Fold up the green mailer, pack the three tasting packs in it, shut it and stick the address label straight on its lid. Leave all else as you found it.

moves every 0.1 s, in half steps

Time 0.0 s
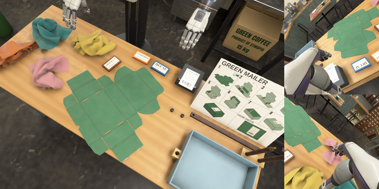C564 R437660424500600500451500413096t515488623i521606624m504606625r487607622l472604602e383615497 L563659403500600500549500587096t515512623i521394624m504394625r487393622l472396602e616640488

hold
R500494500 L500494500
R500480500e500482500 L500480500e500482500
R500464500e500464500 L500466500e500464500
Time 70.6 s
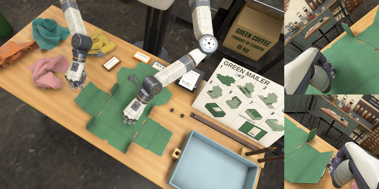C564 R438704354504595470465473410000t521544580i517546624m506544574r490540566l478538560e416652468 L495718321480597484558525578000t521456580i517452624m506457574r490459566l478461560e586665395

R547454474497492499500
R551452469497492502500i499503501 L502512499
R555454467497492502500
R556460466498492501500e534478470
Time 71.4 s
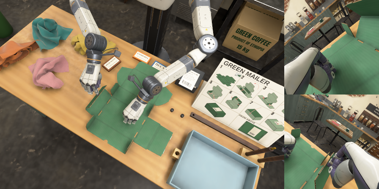C564 R462689341507594466474468409000t521544580i517549625m506544574r490540566l478538560e430645456 L495718321480597484558525578000t521456580i517452624m506457574r490459566l478461560e586666395

R565504461495496499500
R564512459493498500500
R560516464494500501500e560510471 Li499497501
R538514477i499500500
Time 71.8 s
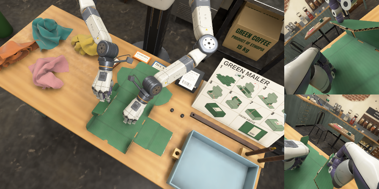C564 R475691333507592462475465410000t521544580i517550625m506544574r490540566l478538560e441648450 L495718321480597484558525578000t521456580i517453624m506457574r490459566l478461560e586665395

R513504490498500501500i500499500
hold
hold
Ri500499500
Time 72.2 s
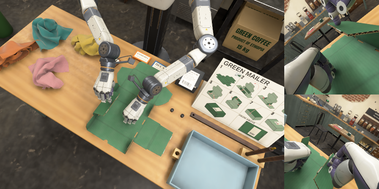C564 R476691333507592461475464410000t521544580i517549625m506544574r490540566l478538560e443648449 L495718321480597484558525578000t521456580i517452624m506457574r490459566l478461560e586665395

hold
R498506497
R499506494i500499500
hold
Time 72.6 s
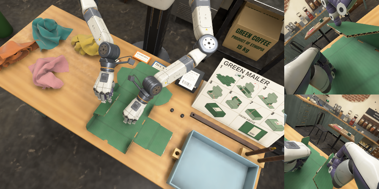C564 R476691333507592461475464410000t521544580i517547624m506544574r490540566l478538560e444648449 L495718321480597484558525578000t521456580i517452624m506457574r490459566l478461560e586665395

R500504496
hold
hold
R484478508 L517488490
R466454518 L534462479
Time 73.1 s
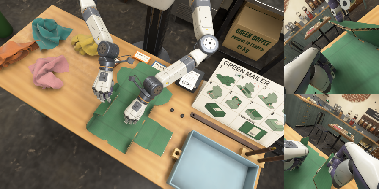C564 R473688333507592461475464410000t521544580i517547624m506544574r490540566l478538560e442648449 L497716320480597485558524578000t521456580i517450625m506457574r490459566l478461560e586665395

R455440522 L543442474i500499500
R461442524e457464521 L541442487i500502499e533466496
R465456512 L535464528
R471476499i500501500 L526490571500502500500i500502499
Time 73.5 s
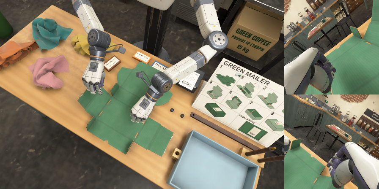C564 R466679337507592461475464410000t521544580i517547624m506544574r490540566l478538560e434641454 L504707320480597484558524578000t521456580i517451624m506457574r490459566l478461560e595659395

R474484492 L522508594500504500500i500501500
R473484490 L522508599498506501500
R472484492 L522508601498508501500
R476484491 L521508600498508501500e560502527
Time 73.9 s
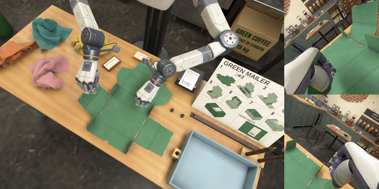C564 R460675335507592462475464410000t521544580i517548624m506544574r490540566l478538560e433640454 L510708342479596483561526575000t521456580i517452625m506457574r490459566l478461560e610661400

R484490493 L522510599498512501500
L523512600497516502500
L527514598495522503500
R501500502 L527514598493526504500
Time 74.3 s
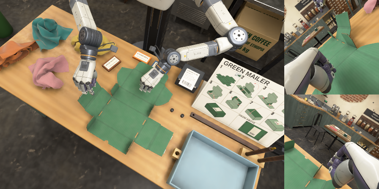C564 R459674335507592462475464410000t521544580i517548624m506544574r490540566l478538560e433639454 L515710363475595483570530565000t521456580i517452624m506457574r490459566l478461560e622662406

L528514597493526504500
L525510592494522506500
L516506558498514504500
hold
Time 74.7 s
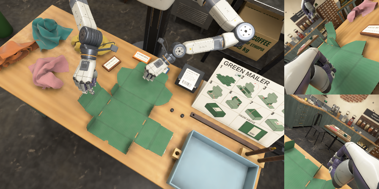C564 R459674335507592461475464410000t521544580i517548624m506544574r490540566l478538560e433639454 L519712378470594482577535554000t521456580i517452624m506457574r490459566l478461560e633661414

L498502501
hold
hold
hold
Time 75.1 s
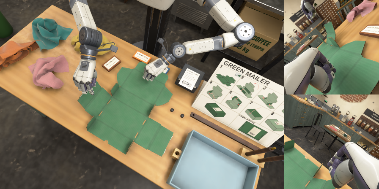C564 R459674335507592462475464410000t521544580i517548624m506544574r490540566l478538560e433639454 L519712378470594483577534554000t521456580i517452624m506457574r490459566l478461560e633661414

R501498502 L502500499
R501498502 L501502497
hold
R501498502
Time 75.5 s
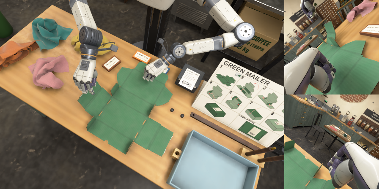C564 R459674335507592462475464410000t521544580i517548624m506544574r490540566l478538560e433639454 L519712378470594483577534554000t521456580i517452624m506457574r490459566l478461560e633661414

hold
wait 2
Rt500500509i499510503m500500505
Rt498490531i500530505m499502523
Rt496465542i503543502m499525543
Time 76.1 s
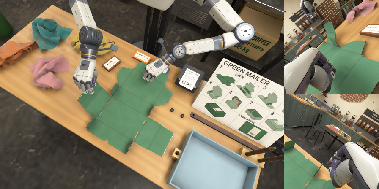C564 R459674335507592462475464410000t521544586i517554626m506543578r490540566l478538560e433639454 L519712378470594483577534554000t521456580i517452624m506457574r490459566l478461560e633661414

Rt495447531i505540498m500557543l501501500
Rt496455512i506528495m501558525
Ri504519495m501532506
Rt500491499i503512497m501514500
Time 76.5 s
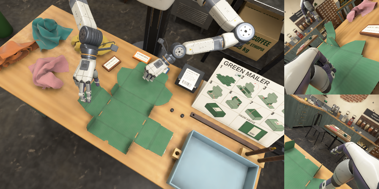C564 R459674335507592462475464410094t515491624i522598626m506601625r490540566l478539560e433639454 L519712378470594483577534554000t521456580i517452624m506457574r490459566l478461560e633661414

hold
Rt500499500
hold
R500502500 Le499494498
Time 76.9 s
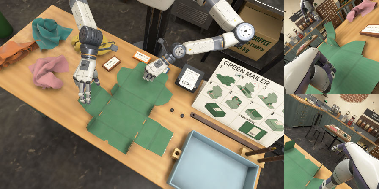C564 R459674335507592462475464410096t515488623i524606624m506606626r490540566l478539560e433639454 L519712378470594483577534554000t521456580i517452624m506457574r490459566l478461560e633661414

Re500494500 Le499488498
Re500490500 Le497488499
Re500488500 L501504502e498488501
Re500488500 Le497486502
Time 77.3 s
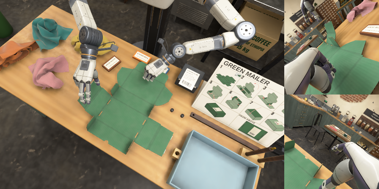C564 R459674335507592462475464410096t515488623i524606624m506606626r490540566l478539560e433637454 L519712378470594483577534554000t521456580i517452624m506457574r490459566l478461560e632659414

Re500484500 L500502500e497484502
Re502482499 Le494482501
Re502484499 Le494482501
Re502482499 Le495482503
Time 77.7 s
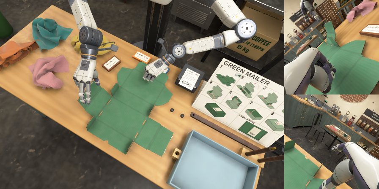C564 R459674335507592462475464410096t515488623i524606624m506606626r490540566l478539560e433634454 L519712378470594483577534554000t521456580i517452624m506457574r490459566l478461560e631655414

Re502482499 Le493484504
Re504482500 Le493482504
Re504480500 Le493480504
Re504482500 L500500500e493482504
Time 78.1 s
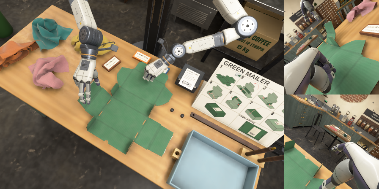C564 R459674335507592462475464410096t515488623i524606624m506606626r490540566l478539560e434630454 L519712378470594483577534554000t521456580i517452624m506457574r490459566l478461560e630651415

Re504482500 Le494484506
Re506482499 Le492484507
Re506482499 Le492484507
Re506486499 L500498500e494486506
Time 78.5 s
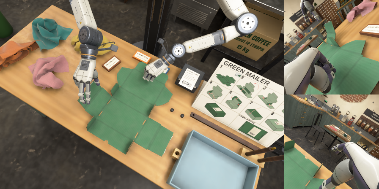C564 R459674335507592462475464410096t515488623i524606624m506606626r490540566l478539560e435626454 L519712378470594483577534554000t521456580i517452624m506457574r490459566l478461560e628647416

R500500500e504490500 L500498500e496490505
Re503492501 Le498494504
hold
hold
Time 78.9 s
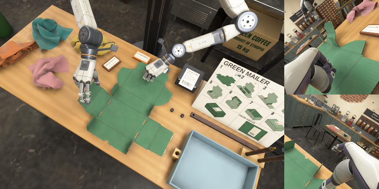C564 R459674335507592462475464410096t515488623i524606624m506606626r490540566l478539560e436624454 L519712378470594483577534554000t521456580i517452624m506457574r490459566l478461560e628646417

hold
hold
R498498501
R494498501 L496500500 B500500501
R487500506500502500500 L489500502500502500500 B500501503
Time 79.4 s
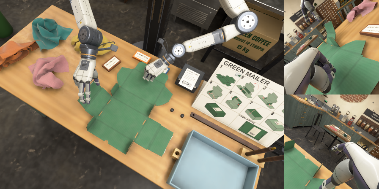C564 R458674335507592462475464410096t515488623i524606624m506606626r490540566l478539560e435624454 L519712378470594483577534554000t521456580i517452624m506457574r490459566l478461560e628646417

R482500509 L483500506 B500503505
R475500513500504500500 L478500506500502500500 B500505507
R467498515500504500500 L474500507500504500500 B500506509
R462500518500504500500 L469498507500506500500 B501507511
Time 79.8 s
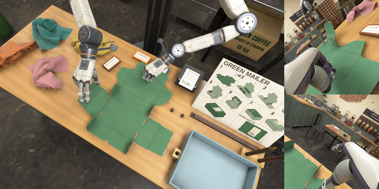C564 R458673336507592461475464410096t515488623i524606624m506606626r490540566l478539560e434625454 L519712378470594483577534554000t521456580i517452624m506457574r490459566l478461560e628648416

R452500522500504500500 L461498509500506500500 B501507513
R445502524500506500500e462494526 L456500512500506500500 B500508515
R440500529500508500500e458490530 L451500516500506500500 B501510517
R439498535500508500500 L448498518500506500500 B501511518
